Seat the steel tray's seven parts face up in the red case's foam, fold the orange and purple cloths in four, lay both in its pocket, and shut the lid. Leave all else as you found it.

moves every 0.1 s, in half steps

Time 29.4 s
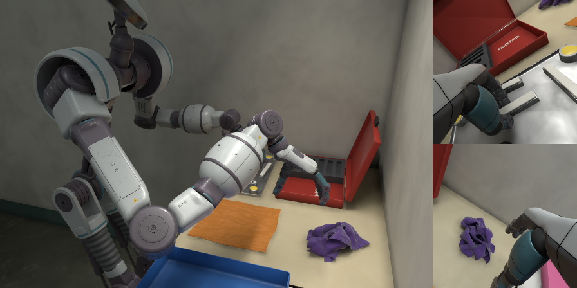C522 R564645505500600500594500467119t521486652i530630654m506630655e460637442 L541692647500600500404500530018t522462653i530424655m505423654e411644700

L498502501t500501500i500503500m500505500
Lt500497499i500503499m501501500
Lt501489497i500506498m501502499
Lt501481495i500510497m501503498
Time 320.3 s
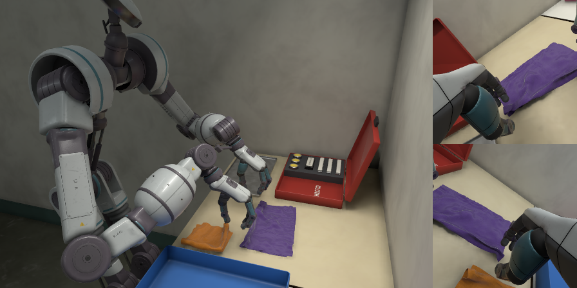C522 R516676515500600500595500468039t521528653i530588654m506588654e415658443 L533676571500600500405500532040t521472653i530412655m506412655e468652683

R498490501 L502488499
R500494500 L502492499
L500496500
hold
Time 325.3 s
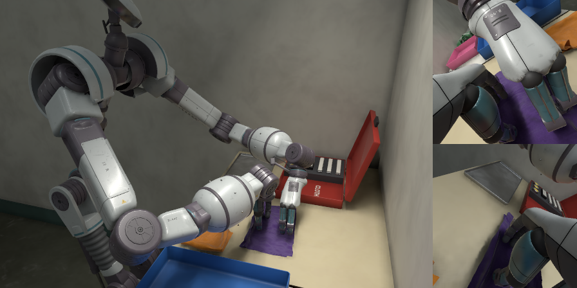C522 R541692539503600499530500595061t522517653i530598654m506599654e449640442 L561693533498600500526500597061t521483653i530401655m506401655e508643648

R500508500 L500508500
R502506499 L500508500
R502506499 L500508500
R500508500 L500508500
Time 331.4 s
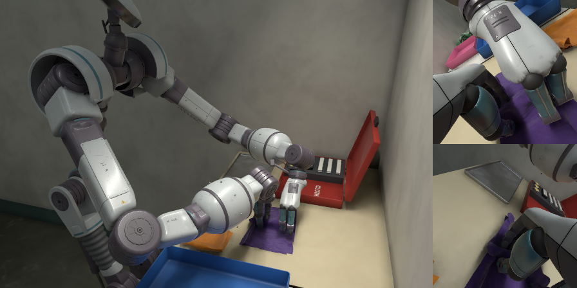C522 R541694539503600500530499596021t522539651i530580653m506582654e448641442 L561694533499600500526500597042t521473653i530410654m505410654e508643648

Rt500496501i500502501 L502510499t501486498i500508499m501504500
Lt502482497i500511498m501506499
L500508500t501486497m500505499
Rt500496501 Li500506499m500504499
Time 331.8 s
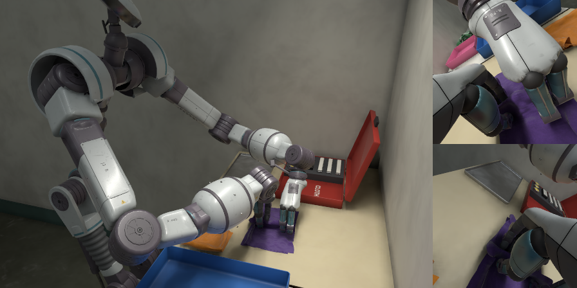C522 R541694539503600500530499596022t522538652i530580654m506581654e448641442 L561694533499600500526501597019t523457650i530420653m506416653e508643648

R501508497t500495501i500504501m500502500 L501508502t499500500i500502500m500502500
Rt499493501i500506501m500505500 Lt499504502i500499501m500500501
Rt499492501i500506501m500505500 Lt499506502i500497501
Rt499493501i500507501m500504500 Lt499506502
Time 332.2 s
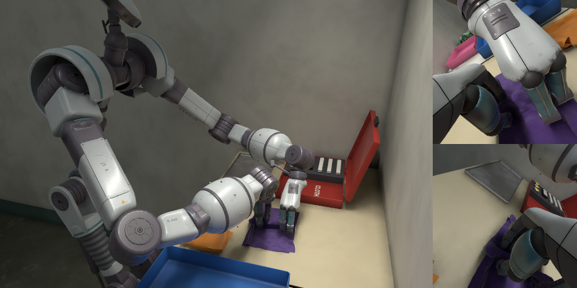C522 R541694539503600500530499596029t521534652i530582654m506585654e448641442 L561694533499600500526501597018t522457651i530421653m506418653e508643648

Rt500493501i500506501 Li500497501m500500501
Rt500496501i500504501m500499500 L501510502
Ri500504501 Lt500506501i500497501m500499501
Rt500501501i500500501m500497500 L501510502t500507502
Rt501505500i500498500m500499500 Lt500507502
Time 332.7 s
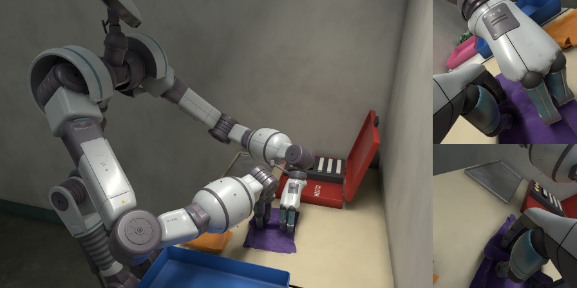C522 R541694539503600499530500595032t521531653i530584654m506585654e448640442 L561694533499600500526501597022t522461652i530419654m506418654e508643648

Rt501512497i500493498m500497499 Lt500507502i500498501
R499508498t502518495i500489497m500495498 L501508502t500508501i500498501
Rt502516496i500490498 Lt500504501i500500501m500501501
R502506499t501509498 Lt500497500i500501500
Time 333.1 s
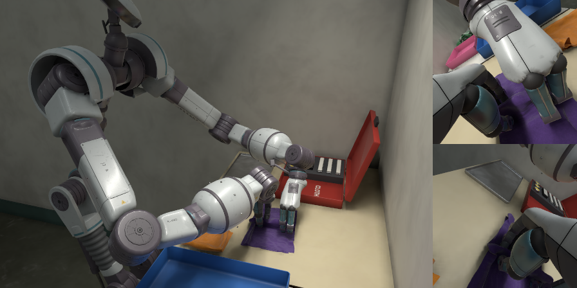C522 R541694539503600499530500595010t523547649i530575652m506580653e448641442 L561694533499600500526500597027t522465653i530418654m506417654e508643648

Ri500497500m500498500 Lt501490498i500505499m500502499
R502506499t499500501 Lt501485497i500508498m500504499
Rt499496502i500501501m500499501 L500508500t501491498i500505499m500503499
R501508497t499495502i500502501 Lt500499500i500501500m500501500
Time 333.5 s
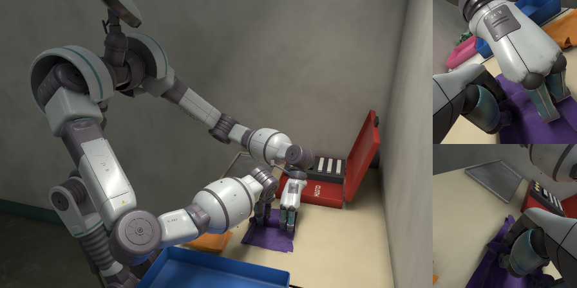C522 R541694539503600500530499596006t523548650i530572652m506578653e448641442 L561694533499600500526501597010t523453651i530424653m506421653e508643648

Rt499495502i500503502 L500508500t499503501
Rt499495502 Lt499504501i500498501m500499501
Rt499495502i500504502m500500501 Lt499504501i500497501
L501510502
Rt500495501 Lt500504501
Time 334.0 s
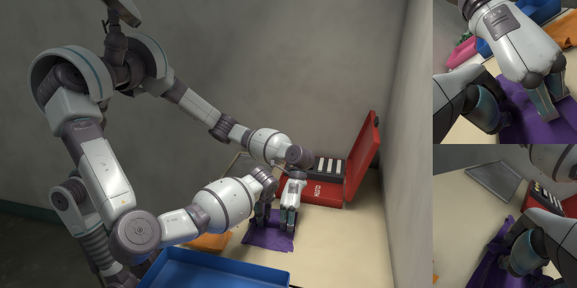C522 R541694539503600500530499596010t522545652i530572653m506578654e448641442 L561694533499600500526501597013t522456651i530424653m506421653e508643648

Rt500494501i500505501 Lt500505501i500497501
Rt499492501i500507501m500501500 Lt500507502i500497501
R499508498t499492501m500502500 L500508500
Rt499492502i500507502 Lt499507502i500496501m500499501
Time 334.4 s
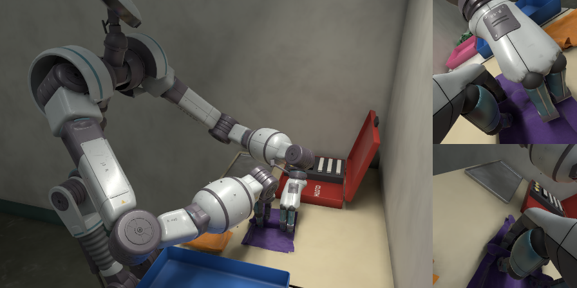C522 R541694539503600499530500595017t521540652i530576653m506579654e448641442 L561694533499600500526500597017t522459652i530423654m506421654e508643648

Rt500492502i500506502 Lt499508501
Rt500498501i500503501 L501510502t500504501m500499501
Rt501505499i500498499m500497499 Lt500498500i500501500m499500500
R502508499t501511497i500494498m500496499 L501508502t501491498i500505499m500502499
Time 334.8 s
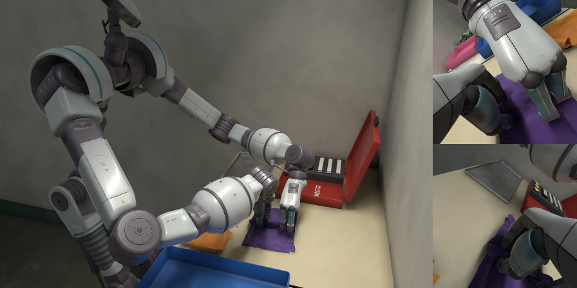C522 R541694539503600499530500595018t521539652i530577654m506578654e448641442 L561694533499600500526500597019t521460653i530421654m506421654e508643648

Rt501512497m500496499 Lt501485496i500509498m500504499
Rt502513496i500494498m500496499 Lt502485496i500509498m500504499
Rt501509498i500495499m500497499 Lm500503499
R499506498m500497499 L501508502i500504499m500502500
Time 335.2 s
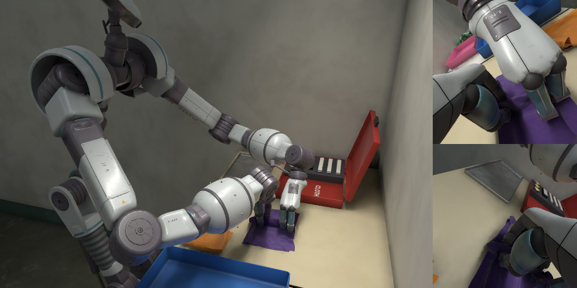C522 R541694539503600499530500595001t522551650i530571652m506574653e448641442 L561694533499600500526500597001t523448650i530428653m506425653e508643648

Ri500496499 Lt500497499i500503499
R499508498t500503499i500496499m500498500 Lt500499500i500502499
Rt500500501i500498500m500500501 Lt499502501i500501500
Rt500497501i500500501 Lt499504502i500499501m500499501
R499510498t500496502i500501501m500501501 Lt499505502i500498501
Rt500497501i500501501m500500501 L501510502t500500501i500501500m500500501
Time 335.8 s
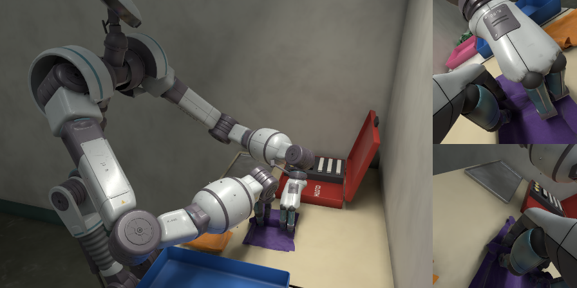C522 R541694539503600500530499595002t522549651i530571653m506573653e448641442 L561694533499600500526501597004t522451651i530428653m506425653e508643648

R501510497t500497501 Lt500499500m500501500
Rt500501500i500499500m500498500 L500510500t500494498i500504499m500503500
Rt501505499i500497499m500497499 Lt501491497i500506498m500504499
R499508498t501510497i500494498m500496498 L500508500t501490496i500507498
Rt501511496i500493498m500496498 Lm500503499
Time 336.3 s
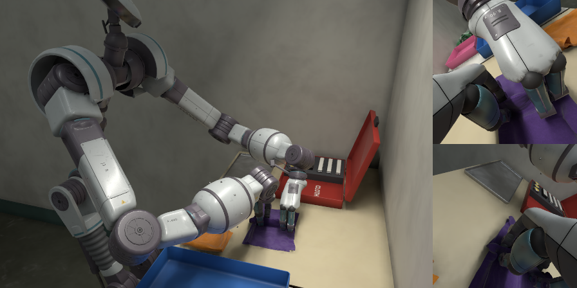C522 R541694539503600500530499595000t522551651i530570653m506571653e448641442 L561694533499600500526500597000t522449651i530430653m506428653e508643648

Ri500492498 Lt501490496
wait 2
Rt502510497m500498500
hold
L500510500
Rt502511496i499492497m500497499
Ri499491497 L500508500
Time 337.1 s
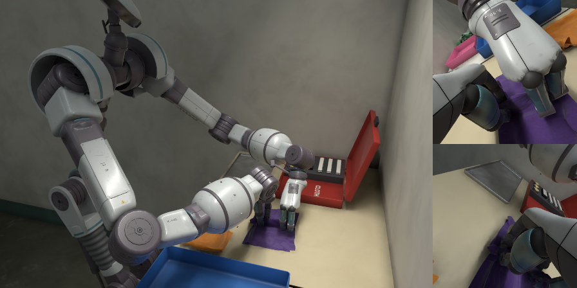C522 R541694539503600500530499595000t521551651i530570653m506569653e448641442 L561694533499600500526501597000t522450651i530430653m506429653e508643648

hold
R501510497
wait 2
R501506497 L500504500
R501502497 L500500500
R501492497497500499500 L500492500
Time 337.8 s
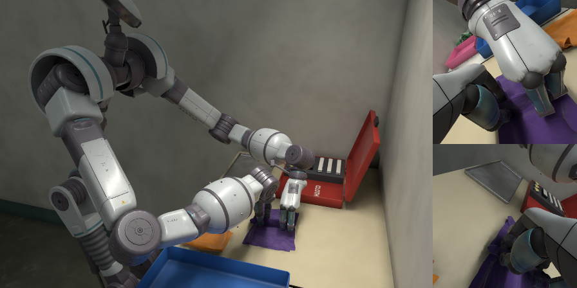C522 R541694539503600500530500595000t521551651i530570654m506568653e448641442 L561694533498600500526500597000t522449651i530430653m506429653e508643648

R501482497 L500480500t501490497
R500470500497498499500 L500468500
R500464500 L498462501503500501500i500507498
R500460500 L498460501t501490497m500502500
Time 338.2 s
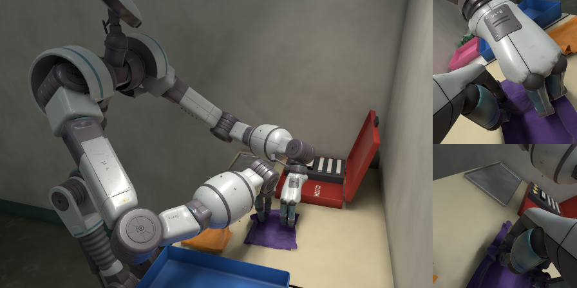C522 R541687539504600498529501596000t521551651i530569654m506568653e450639441 L561687533498600501526499597000t522449651i530429653m506429652e509642649

R500460500 L500460500
R501460502 L500462500t501489496i499508497
R501460502501502502500 L500460500500502500500i499509497m500503499
R501460502 L500458500
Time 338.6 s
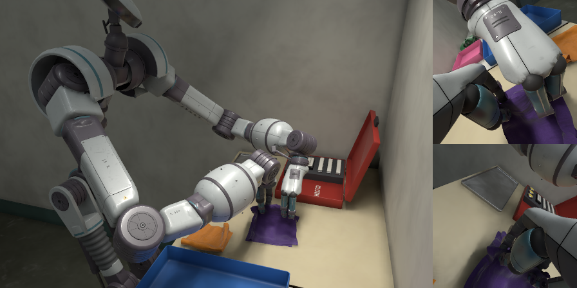C522 R541679539504600498530501595000t521551651i530569654m506568653e451636440 L561679533499600501527499596000t522448651i530429654m506430653e511639649

R499460503 L500458500
R501460502 L500460500499502503500
R503460501500502500500 L500460500
R501460502 L502458499500502500500
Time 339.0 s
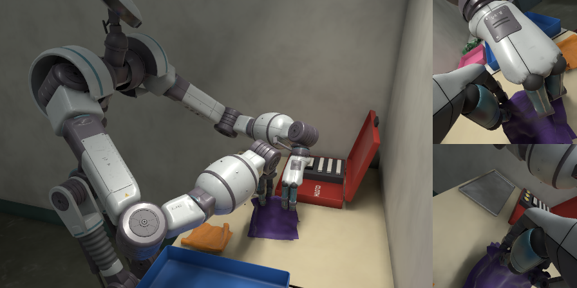C522 R541671539504600498530500595000t521551651i530569654m506568653e453633439 L561671533498600501528500596000t522449651i530429654m506430653e514636649

R501460502 L500458500
R501458502 L500458500
R501458502500502500500 L500458500
R501460502 L503458501500502500500
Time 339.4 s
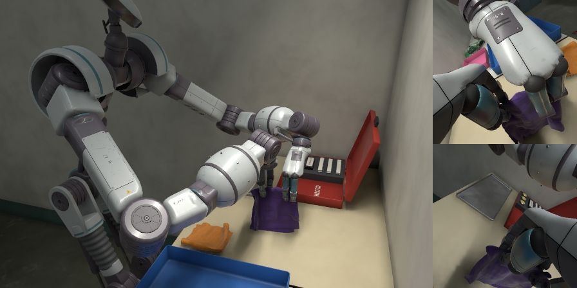C522 R541662540504600498531501595000t521551651i530569654m506568653e456630438 L562662533498600501528500596000t522449651i530429654m506430653e516633649

R503460501 L503460501
R503460503 L502460499
R503462501 L502462499
R501468502500502500500 L501468502501502502500
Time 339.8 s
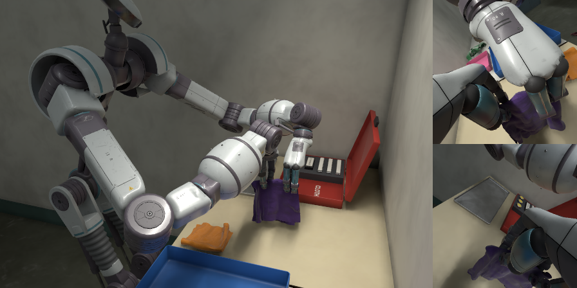C522 R542654540504600498532501595000t521551651i530569654m506568653e458627438 L562654533498600501529500596000t522449651i530429654m506430653e518630648

R501474502 L501474502
R501482502 L502480499
R502488499 L500488500
L500496500
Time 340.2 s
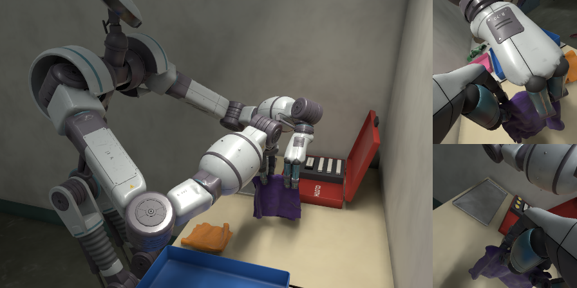C522 R542650540504600498532500595000t521551651i530569654m506568653e460626438 L562650534498600501529500596000t522449651i530429654m506430653e520629648

hold
hold
hold
hold
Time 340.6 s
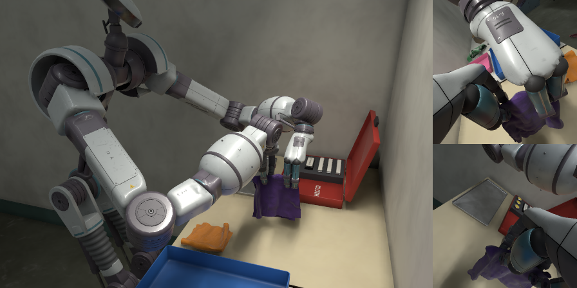C522 R542650540504600498532500595000t521551651i530569654m506568653e460626438 L562650534498600501529500596000t522449651i530429654m506430653e520629648

hold
hold
hold
hold
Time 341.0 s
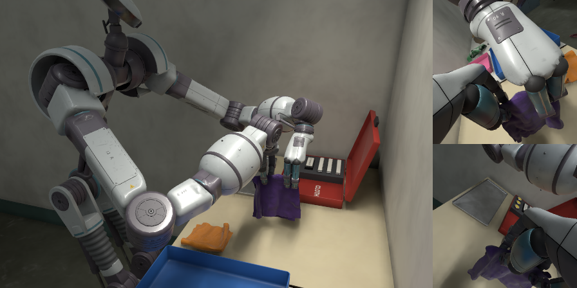C522 R542650540504600498532500595000t521551651i530569654m506568653e460626438 L562650534498600501529500596000t522449651i530429654m506430653e520629648

hold
hold
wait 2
R503500503 L503500503
R507500508e509494503 L506500506
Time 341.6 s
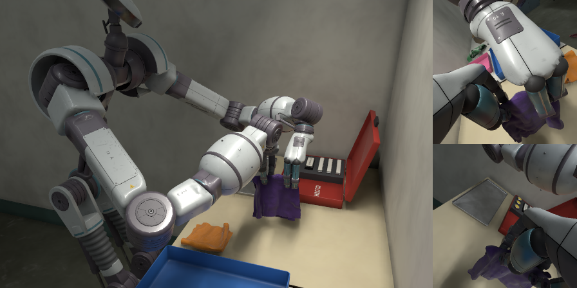C522 R542651540504600498532500595000t521551651i530569654m506568653e460626438 L562650534498600501529500596000t522449651i530429654m506430653e520629648

R513500515 L515500514499500498500
R519500521 L521500521
R528502529 L528502529
R534502535 L532502534
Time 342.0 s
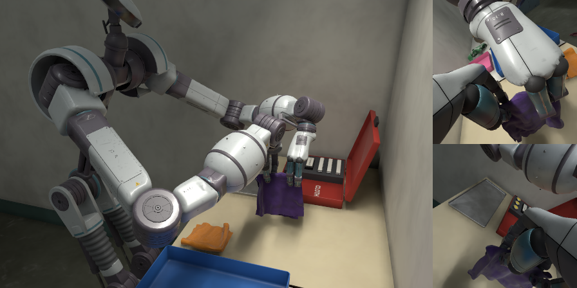C522 R546651544503600498532500595000t521551651i530569654m506568653e464625441 L566650537499600501530500596000t522449651i530429654m506430653e520628650

R535502539 L537504539
R535502539500500500500 L537502539
R535502539 L535502539
R535502539 L533502540499498498500
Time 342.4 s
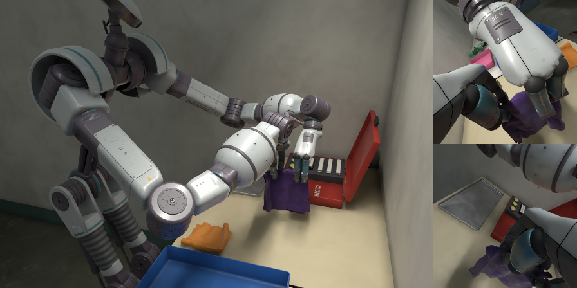C522 R553651552503600498532501595000t521551651i530569654m506568653e471625449 L573651545498600501530500596000t522449651i530429654m506430653e520626653

R535504539 L533506540
R535506539 L535508539
R535508539 L535510539
R535510539 L535510539e502488514
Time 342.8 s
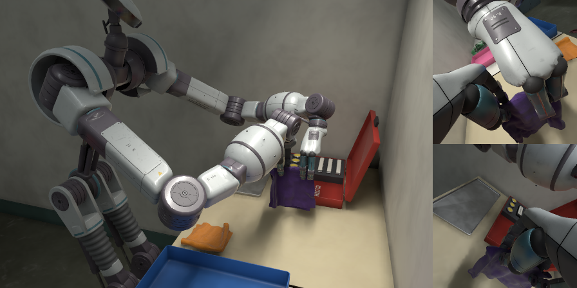C522 R560652560503600498532501595000t521551651i530569654m506568653e477624457 L580652553499600500529500596000t522449651i530429654m506430653e519625656

R533514540 L533512540e502488514
R531514540 L534512542e500490513
R528514542 L530514543e497494511
R524514545 L526514544e496494514
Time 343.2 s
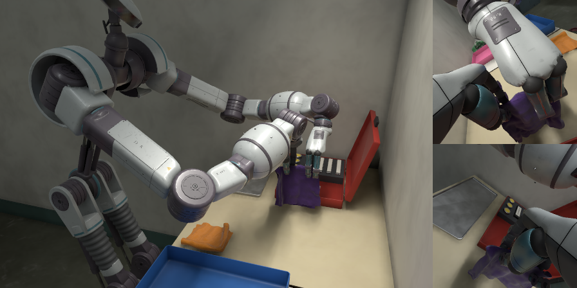C522 R567655568503600498532501595000t521551651i530569654m506568653e483624466 L587655561499600500529500596000t522449651i530429654m506430653e519623658

R521516546 L520516544e495496518
R519514547 L519514547
R519514547 L517516547
R519514547 L517516547
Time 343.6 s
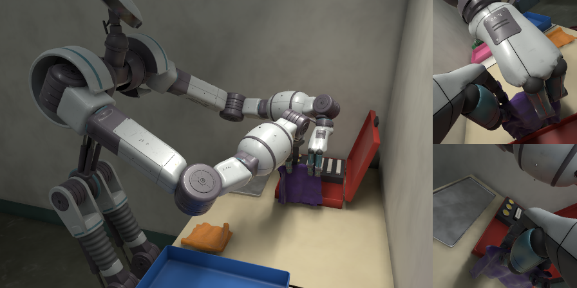C522 R571658577503600498532501595000t521551651i530569654m506568653e487624475 L591658571499600500529500596000t522449651i530429654m506430653e518622662

R517516547 L517518547
R517518547 L517518547
R516520545e514498540 L517520547
R515522548e512498540 L516522545
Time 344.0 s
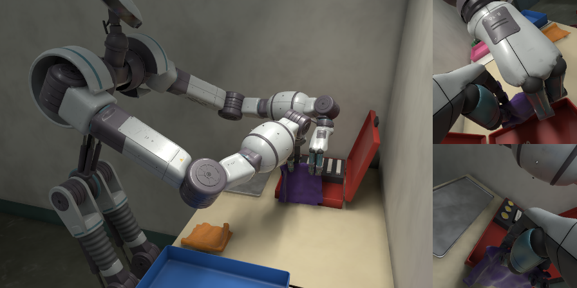C522 R575662587503600498532501595000t521551651i530569654m506568653e490624484 L595662580499600500529500596000t522449651i530429654m506430653e516622666

R514524544e511500541 L516524545
R514524546e509500541 L516524543
R514526544e513488534 L514528544
R513530542e519478528 L514530544
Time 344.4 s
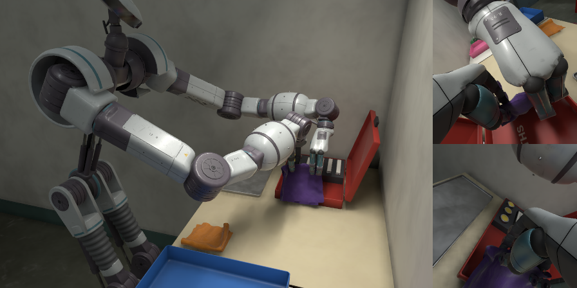C522 R578667596503600498532501595000t521551651i530569654m506568653e492623492 L598667589499600500529500596000t522449651i530429654m506430653e515622668

R515530541e520470525 L513530542
R512532540e519472528 L512530540
R512530540e520470529 L514530540
R512532538e518474530 L514532540
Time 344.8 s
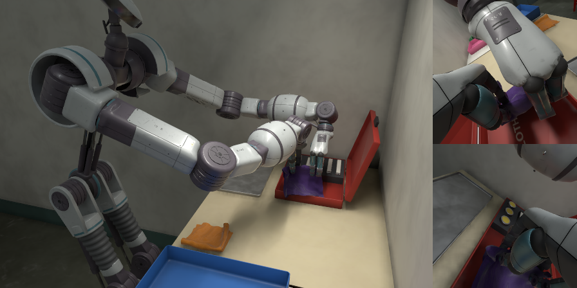C522 R581673604503600498532501595000t521551651i530569654m506568653e497617498 L601673597499600500529500596000t522449651i530429654m506430653e514622669

R512534538e517476535 L512536538
R514534538e514480538 L512536538
R513536536e507490544 L513536536
R511538534e500504548 L511538536
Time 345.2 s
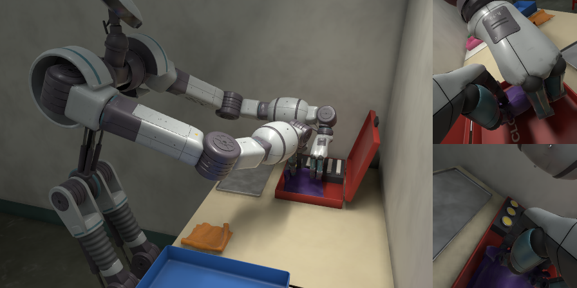C522 R583680612503600498532501595000t521551651i530569654m506568653e500613506 L604680605499600500529500596000t522449651i530429654m506430653e514623669

R511538534e496510549 L510538532
R509536531e494512548 L509536531
R508532527e495510544 L510532524
R507524521 L508524520
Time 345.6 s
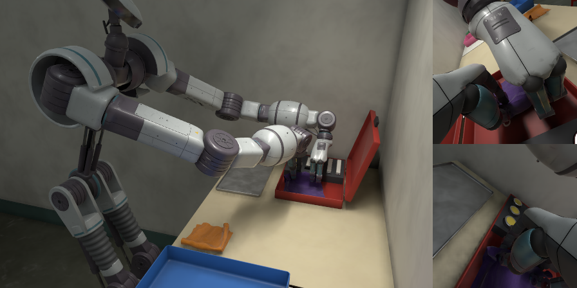C522 R585688618503600498532501595000t521551651i530569654m506568653e499615516 L606687611499600500529500596000t522449651i530429654m506430653e514623668

R504518513 L504520513
R500512508 L502512508
R503504503 L501504504
hold
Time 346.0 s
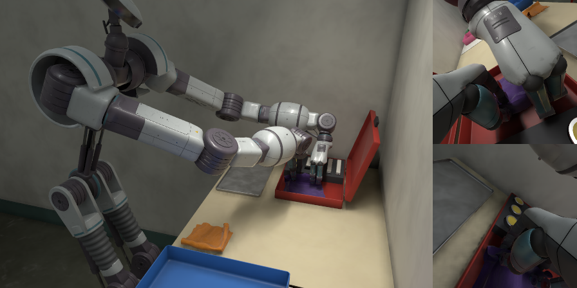C522 R586690620503600498532501595000t521551651i530569654m506568653e498616520 L607690613499600500529500596000t522449651i530429654m506430653e514624667

hold
hold
R501500502t502509497i500492498 L501500502t501490497i500508498
R501498504t501502499i500497499m500501500 L501500504t500498499i500504499m500499500
R502496508502502499500t500492501i500505500m500507501 L502498508t500509501i500496500m500494501
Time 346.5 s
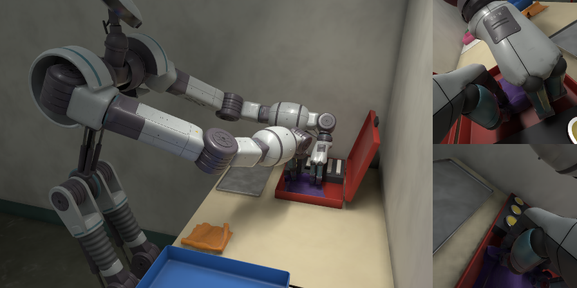C522 R586690621503600498532500595000t521551651i530569654m506568653e498616520 L606690614499600500529500596000t522449652i530430654m506430653e514624668

R503494510t500492502i500504501m500505502 L504494511501502502500t500508502i500497501m500496502
R504490511t500488502i500508501m500507501 L504490513t500512502i500493501m500494502
R506484513t500490502i500508501m500507501 L505484511t500510501i500492501m500493501
R506482513t500492500i500507500m500507500 L506482513t500508500i500493500m500493500
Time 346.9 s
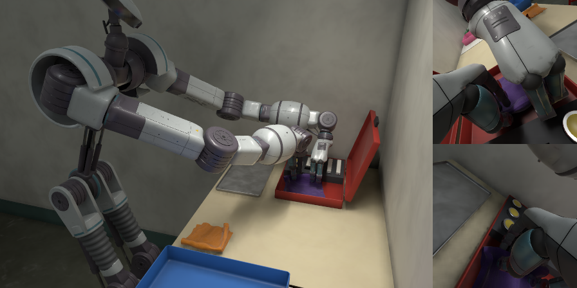C522 R587688623503600499533500594017t521539653i530577655m506576654e499615522 L607688616498600501530500595017t522460653i530424655m505423655e515622668

R504482513t500499500i501500500m500501500 L504480513t499500500i500501500m500501500
R504480511t500499500i500501500m500502500 L504480513t500501500i500499500m501500500
R504480511t500497500i500502500m500503500 L504480511t500503500i500497500m500498500
R504478511 L504480511
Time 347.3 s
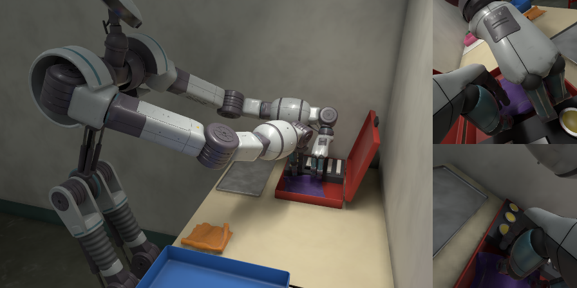C522 R588684625503600499533500594023t521536653i530580655m506580654e499613524 L608684618498600501530500595022t521464653i530421655m506421655e515621669

R504480511 L504480511
R505478509i500501500e508478506 L503478510t500501500
R502478508t500499500i500502500m500501500e511474501 L502478508t500501500i500499500m500498500
R501478504t500497500i500503500m500503500 L501478504t500503500i500497500m500497500
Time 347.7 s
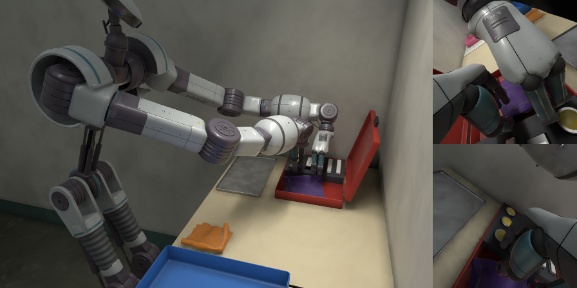C522 R589680627504600499533500594028t521534653i530582655m506583654e501609525 L609680620498600501530500595028t521466653i530417655m506418655e515619670

R500480500i500503500 L501478502m500497500
R501478497 L500476500
R499476498 L502476499
R500476500 L499478498
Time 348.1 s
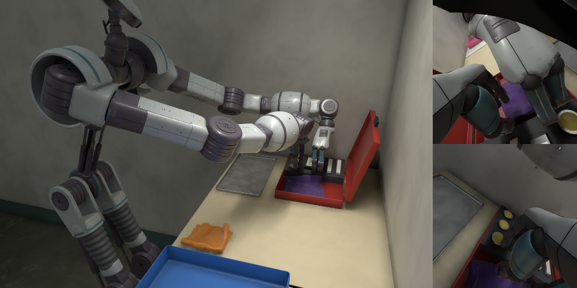C522 R589675627503600499533500594034t521531653i530585655m506585654e502607524 L609675621498600501530500595034t521469653i530415655m505415655e516617671

R500476500 L499478498
R500476500 L499476498
R499478498 L499478498
R499480496 L499480498
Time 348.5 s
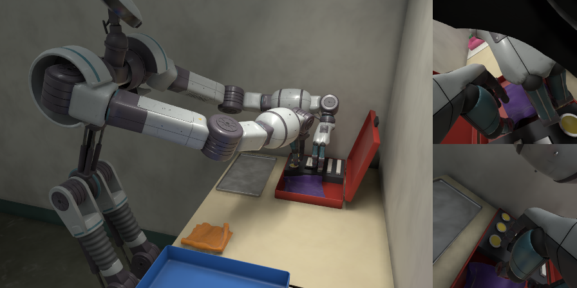C522 R589671627504600499533500594034t521531653i530585655m506585654e503605522 L609671620498600501530500596034t521469653i530415655m505415655e516616672

R499484496 L499484498
R499490498 L499488498
R500494500
R500498500 L500498500
